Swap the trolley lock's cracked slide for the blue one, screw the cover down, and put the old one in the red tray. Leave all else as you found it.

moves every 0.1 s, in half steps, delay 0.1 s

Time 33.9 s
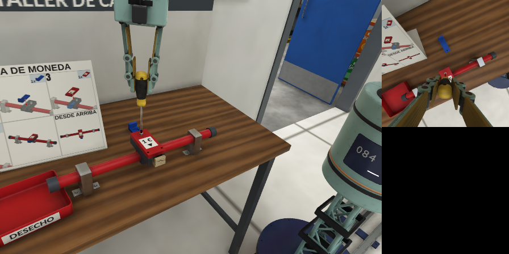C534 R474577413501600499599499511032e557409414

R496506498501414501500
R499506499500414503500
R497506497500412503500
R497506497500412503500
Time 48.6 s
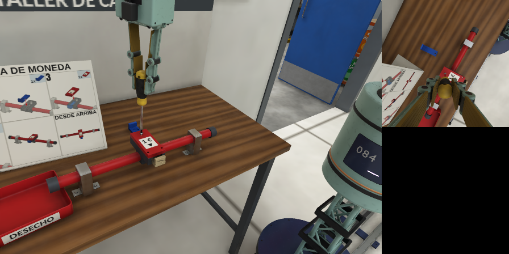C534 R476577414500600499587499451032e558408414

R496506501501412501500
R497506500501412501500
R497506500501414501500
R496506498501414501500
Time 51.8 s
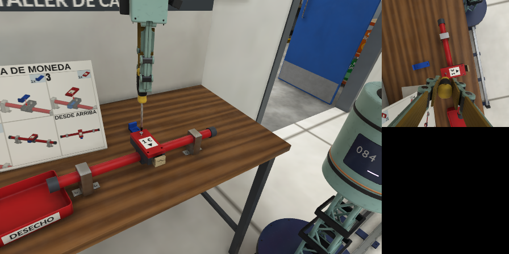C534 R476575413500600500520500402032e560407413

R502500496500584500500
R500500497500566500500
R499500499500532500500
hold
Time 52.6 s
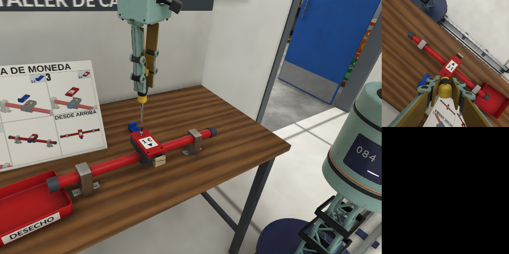C534 R476575412500600500461500408032e560407413

hold
R500502497
R499504496
R499510496
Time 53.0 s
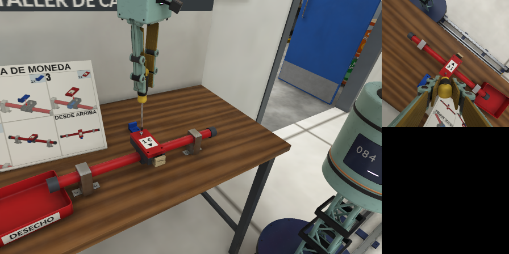C534 R476575412500600500461500408032e560407413

R499514499500494500500
R500512503500466500500
R501506504499436501500
R501506504500420500500
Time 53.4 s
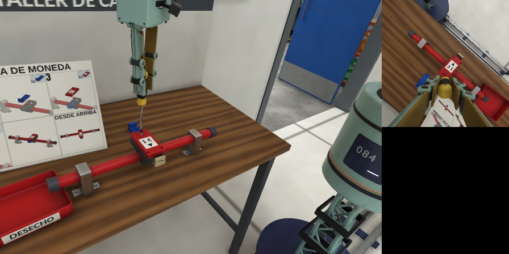C534 R476577412500600500469500405032e559408412

R500506503500416500500
R497506503501416499500
R498506504500416500500
R498506504500416500500
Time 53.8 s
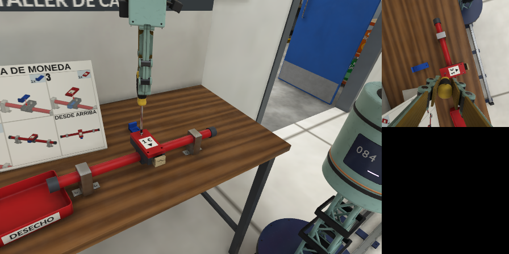C534 R476577412500600500527500404032e559408413

R498506504500416503500
R497506503501416501500
R497506503500416500500
R496506501500414500500
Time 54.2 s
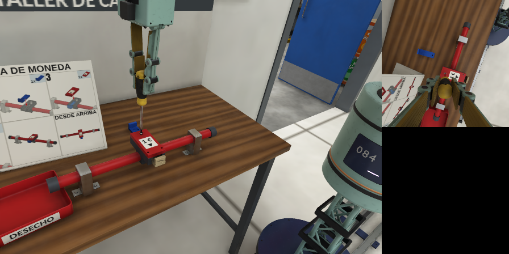C534 R476577413500600500577500436032e559408414

R496506501501416501500
R496506501501416501500
R496506501501416501500
R494506500500414500500
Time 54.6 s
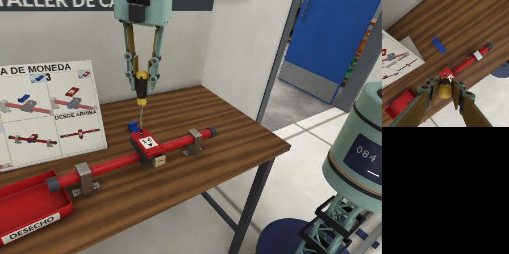C534 R475577413500600500600500491032e558409414

R496506498500420503500
R497506500501450501500
hold
hold
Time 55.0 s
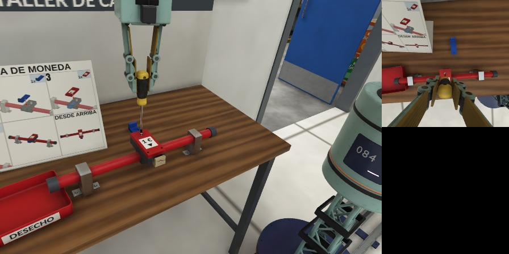C534 R474577413500600500591500542032e558409413

R497506500499498501500
hold
hold
R500496500
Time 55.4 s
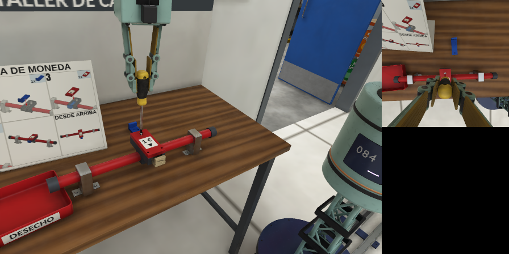C534 R474577413501600499590500543032e557409414

R503484500501502501500
R517466501507502502500
R537452501516502502500
R571448502530500502500
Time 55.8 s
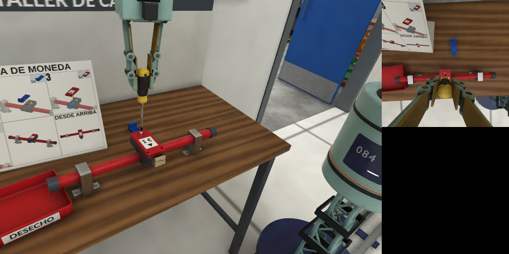C534 R475574413500600501591500542032e560407413

R597452507542502501500
R611468511551502502500
R610486515554502499500
R603512519554502496500
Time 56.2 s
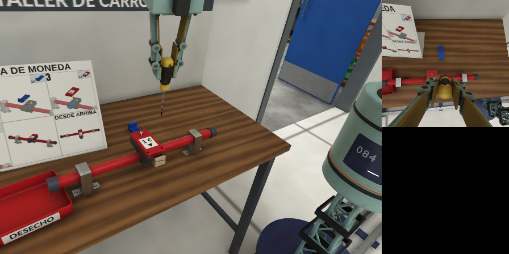C534 R493565415496597524591494541032e575395403

R596532523555504495500
R588552521557504496500
R582566517557500499500
R576572508552498500500
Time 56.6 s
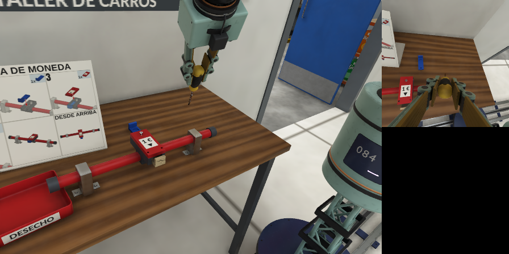C534 R514570419497582557592480535032e573398387

R571572502544496503500
R567570498538494505500
R565570496532492505500
R567570495528490507500
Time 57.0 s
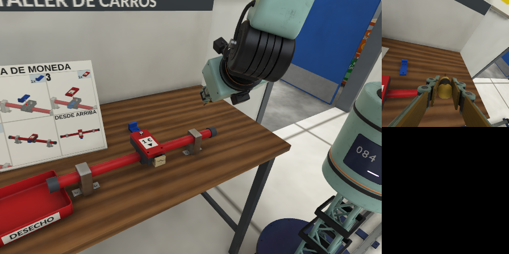C534 R528585420492561579591472530032e559419364

R571566497524490505500
R572564501521490505500
R571560505520490506500
R569556509517490506500
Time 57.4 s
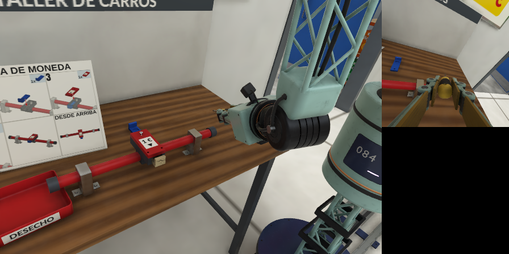C534 R542599420483544588590471532032e551443341

R566548515515490508500
R564544519514490506500
R560542523513490507500
R550536527513488507500
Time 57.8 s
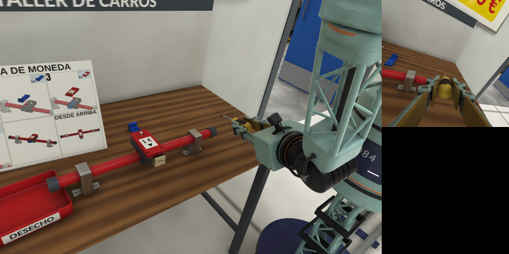C534 R556609422472532590589473537032e548471322

R539532532511488509500
R533530535510488510500
R530528535510488510500
R514532536510484513500
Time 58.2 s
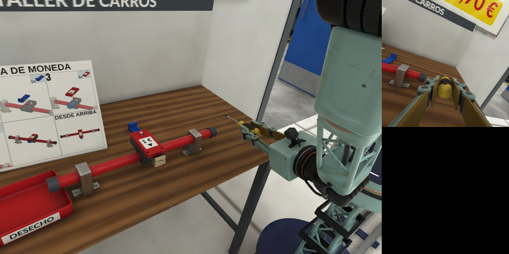C534 R565616429461523589587476544032e547499312

R490542536505480517500
R471548539504476519500
R462554536502474520500
R448562530498468524500
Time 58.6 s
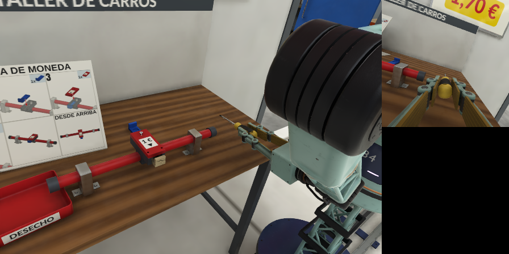C534 R564624436449514585583483553032e542528315

R438568522494466525500
R450562514494470520500
R470550506495478513500
R489540502497486506500
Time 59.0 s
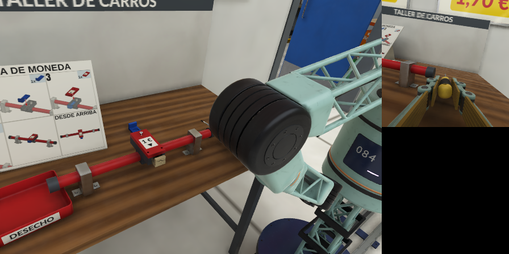C534 R553637441433506574574497567032e532555335

R494534503
R499520499
hold
hold
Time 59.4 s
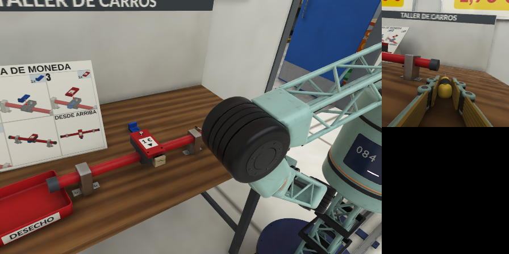C534 R552644442428504570570500572032e531565341

R500500500500500500500
hold
hold
hold
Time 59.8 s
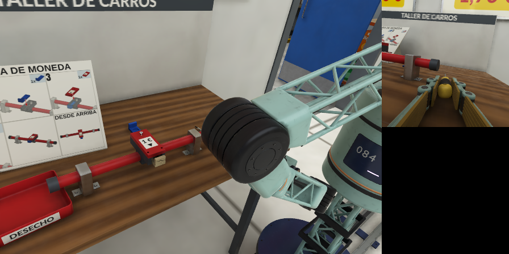C534 R552644442428504569569500572032e531566341

R500500500500500500500
hold
hold
hold
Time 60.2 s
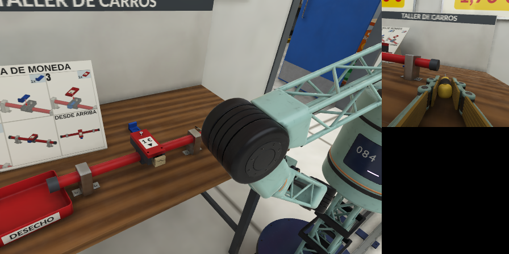C534 R552644442428504569569500572032e531566341

R500500500500500500540
R500500500500500500540
R500500500500500500540
R500500500500500500539
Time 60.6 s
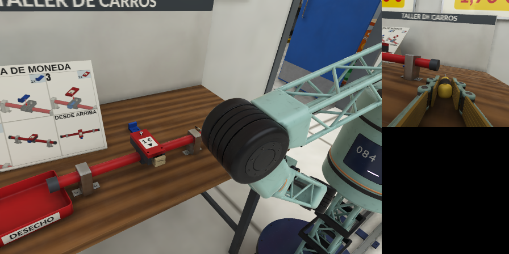C534 R552644442428504569569500572036e531566341

hold
hold
hold
hold
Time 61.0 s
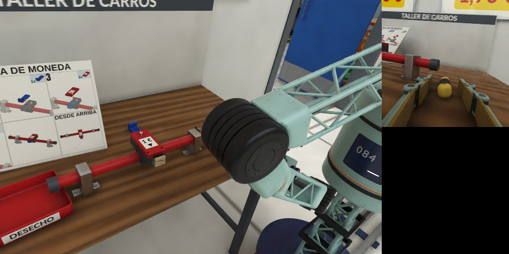C534 R552644442428504569569500572075e531566341

R499494499
R499470496497502500500
R499444490496504501500
R504432472488512511500
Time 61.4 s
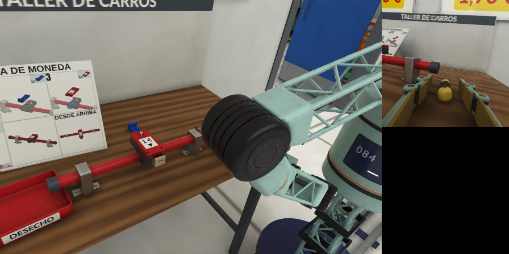C534 R552640441428505569570501572075e531564340

R506436453485520522500
R510440438481526529500
R513448435476532533500
R516454433471536536500
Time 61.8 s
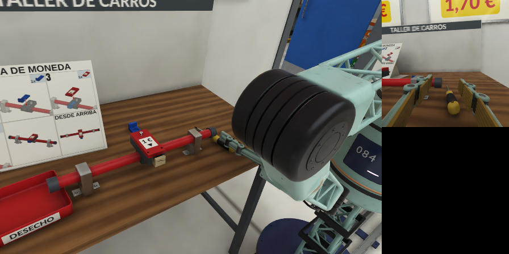C534 R553627432436504577576520562075e538543321

R512466437466542537500
R502476446463546537500
R486484459462550536500
R473486468464552534500
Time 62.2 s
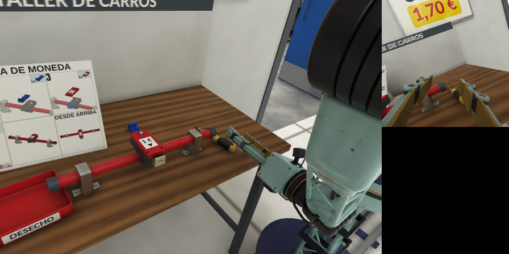C534 R555620420458509590579552532075e549512307

R457484480462552533500
R444482487462552533500
R436474497464552531500
R431468502464552531500
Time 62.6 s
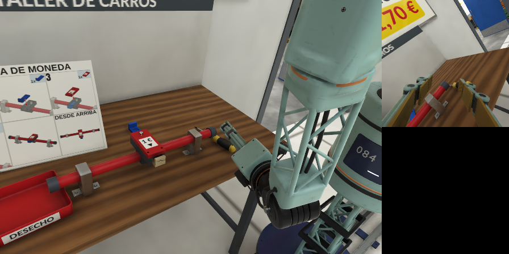C534 R546616415488526596567573489075e544481322

R428462508462550533500
R426456509461548534500
R426452506461548534500
R429450501461546534500
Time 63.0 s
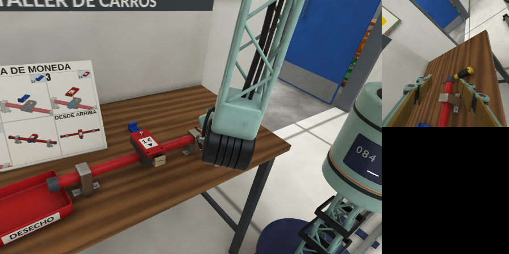C534 R532608417513550586539577450075e540453349

R428452494459544536500
R430452487458544537500
R431458477458544537500
R430464470458544537500
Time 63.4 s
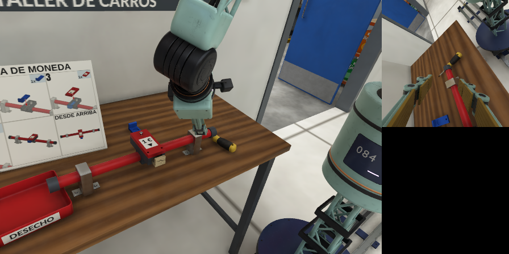C534 R518598414521575563500564424075e546430373

R430474464458544537500
R425484461458546537500
R422500464458548534500
R416514466459550533500
